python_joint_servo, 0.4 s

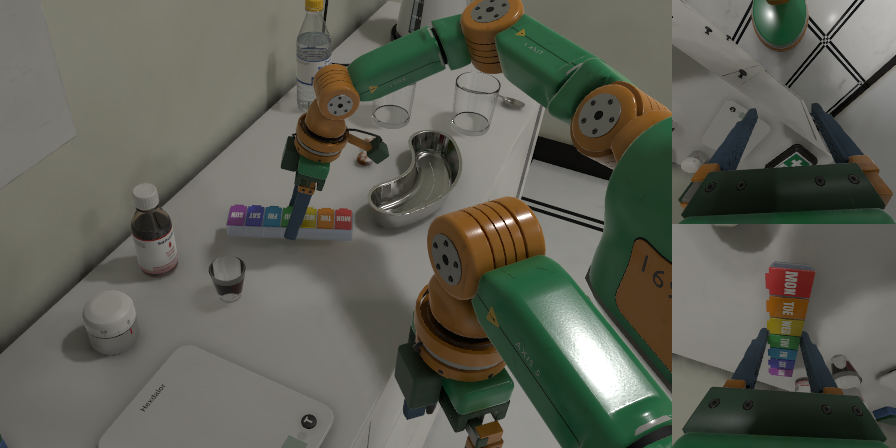R joints 32 92 -57 83 -92 52 -166, 316 -488 42, 22 -13 -97, 36 93 -5, 45. L joints 101 9 -83 91 102 -98 84, 329 -4 196, 0 0 -100, 0 100 0, 80. Torso joints 789. Camera 514 243 699, -25 -71 -66, -95 32 3
right.servo_j([0.563, 1.608, -0.989, 1.445, -1.603, 0.915, -2.890])
right.gripper.move(0.045)
left.servo_j([1.771, 0.157, -1.455, 1.597, 1.774, -1.710, 1.465])
left.gripper.move(0.080)
torso.move(0.789)

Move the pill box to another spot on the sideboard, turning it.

right.servo_j([0.510, 1.745, -1.051, 1.718, -1.675, 0.814, -2.652])
right.gripper.move(0.040)
left.servo_j([1.771, 0.160, -1.454, 1.601, 1.774, -1.710, 1.467])
